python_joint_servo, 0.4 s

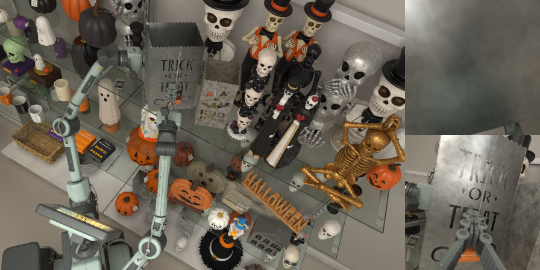R joints 134 -15 -54 38 -77 35 3, 470 342 1556, 31 94 16, 95 -32 0, 0. L joints 5 136 31 49 -41 62 -102, 496 507 1544, 99 -7 -10, -11 -3 -99, 44. Torso joints 272. Camera 193 -443 2412, 30 52 -80, 94 -30 16
right.servo_j([2.346, -0.256, -0.943, 0.667, -1.352, 0.615, 0.051])
right.gripper.move(0.000)
left.servo_j([0.094, 2.380, 0.540, 0.849, -0.710, 1.080, -1.784])
left.gripper.move(0.044)
torso.move(0.272)

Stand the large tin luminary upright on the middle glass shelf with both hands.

right.servo_j([2.346, -0.216, -0.981, 0.763, -1.385, 0.584, 0.145])
left.servo_j([0.160, 2.383, 0.539, 0.942, -0.713, 1.081, -1.761])
